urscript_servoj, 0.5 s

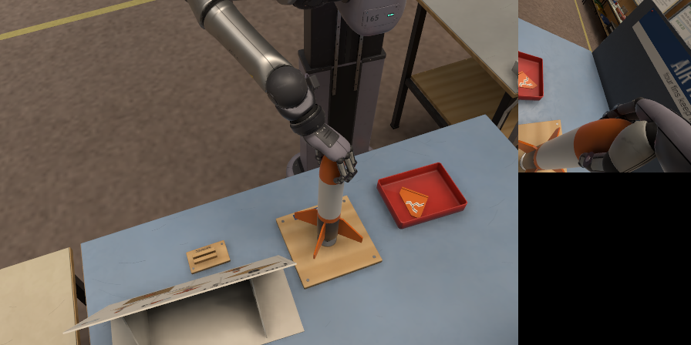R joints 150 64 23 108 -57 -40 -23, 487 -228 1062, -1 -1 -100, 74 67 -1, 41, tips 13 12 104, 18 65 106, 3 66 106, -10 59 102. Torso joints 834. Base. Camera 994 -426 1780, -60 6 -80, 21 97 -8
servoj([2.6180, 1.1234, 0.4021, 1.8837, -0.9998, -0.6989, -0.4068])
rq_move(126)
set_thumb([0.013, 0.012, 0.104])
set_index([0.018, 0.065, 0.106])
set_middle([0.003, 0.066, 0.106])
set_ring([-0.010, 0.059, 0.102])
set_torso([0.834])
set_base([0.000, 0.000, 0.0000])

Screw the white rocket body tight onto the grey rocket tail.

servoj([2.8005, 0.2556, -0.1352, 2.1153, -1.2286, -0.0496, 0.9632])
rq_move(173)
set_thumb([0.015, 0.044, 0.095])
set_index([0.017, 0.044, 0.100])
set_middle([0.004, 0.053, 0.102])
set_ring([-0.010, 0.055, 0.101])
